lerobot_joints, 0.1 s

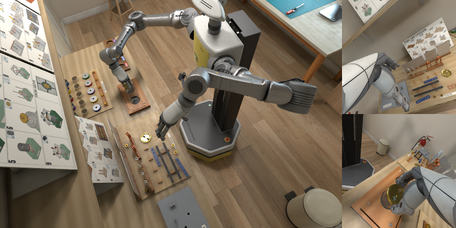R joints 61 53 -55 103 107 -76 -52, 579 -148 936, -2 -5 -100, -34 94 -4, 60, tips 13 13 134, 26 90 135, 7 89 135, -11 47 60. L joints 55 128 -26 135 105 -70 57, 425 440 1286, 0 -1 -100, -96 -27 1, 104, tips 9 10 133, 25 -112 135, 6 -113 135, -11 -113 131. Torso joints 727. Base. Camera 495 854 2061, -9 -51 -85, -95 30 -8
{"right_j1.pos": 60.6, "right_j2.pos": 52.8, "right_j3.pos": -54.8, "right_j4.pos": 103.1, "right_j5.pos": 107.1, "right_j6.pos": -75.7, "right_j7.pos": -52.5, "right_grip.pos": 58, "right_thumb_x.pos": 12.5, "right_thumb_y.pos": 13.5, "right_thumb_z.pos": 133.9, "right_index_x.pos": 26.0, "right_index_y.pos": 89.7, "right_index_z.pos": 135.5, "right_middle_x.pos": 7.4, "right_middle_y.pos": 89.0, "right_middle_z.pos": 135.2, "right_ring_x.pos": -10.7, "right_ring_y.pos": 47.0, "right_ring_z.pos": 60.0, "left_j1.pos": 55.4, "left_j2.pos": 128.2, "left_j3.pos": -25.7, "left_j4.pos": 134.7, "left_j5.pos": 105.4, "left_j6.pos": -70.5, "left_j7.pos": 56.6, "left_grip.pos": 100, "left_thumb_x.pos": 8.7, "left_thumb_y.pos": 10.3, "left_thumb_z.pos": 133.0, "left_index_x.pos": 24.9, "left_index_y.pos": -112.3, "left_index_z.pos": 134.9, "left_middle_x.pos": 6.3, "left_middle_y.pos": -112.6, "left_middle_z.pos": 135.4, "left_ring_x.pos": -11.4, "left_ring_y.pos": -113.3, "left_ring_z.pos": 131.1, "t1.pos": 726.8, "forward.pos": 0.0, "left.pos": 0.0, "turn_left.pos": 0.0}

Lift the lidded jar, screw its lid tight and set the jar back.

{"right_j1.pos": 60.8, "right_j2.pos": 52.9, "right_j3.pos": -55.3, "right_j4.pos": 103.0, "right_j5.pos": 107.3, "right_j6.pos": -75.4, "right_j7.pos": -52.7, "right_grip.pos": 52, "right_thumb_x.pos": 12.5, "right_thumb_y.pos": 14.9, "right_thumb_z.pos": 133.9, "right_index_x.pos": 26.0, "right_index_y.pos": 89.3, "right_index_z.pos": 135.5, "right_middle_x.pos": 7.4, "right_middle_y.pos": 88.6, "right_middle_z.pos": 135.2, "right_ring_x.pos": -10.7, "right_ring_y.pos": 47.1, "right_ring_z.pos": 60.0, "left_j1.pos": 55.3, "left_j2.pos": 128.1, "left_j3.pos": -25.6, "left_j4.pos": 134.6, "left_j5.pos": 105.3, "left_j6.pos": -70.6, "left_j7.pos": 56.6, "left_grip.pos": 100, "left_thumb_x.pos": 8.4, "left_thumb_y.pos": 9.7, "left_thumb_z.pos": 133.4, "left_index_x.pos": 25.1, "left_index_y.pos": -111.9, "left_index_z.pos": 134.5, "left_middle_x.pos": 6.3, "left_middle_y.pos": -112.4, "left_middle_z.pos": 135.3, "left_ring_x.pos": -11.3, "left_ring_y.pos": -113.0, "left_ring_z.pos": 130.9, "t1.pos": 726.6, "forward.pos": 0.0, "left.pos": 0.0, "turn_left.pos": 0.0}
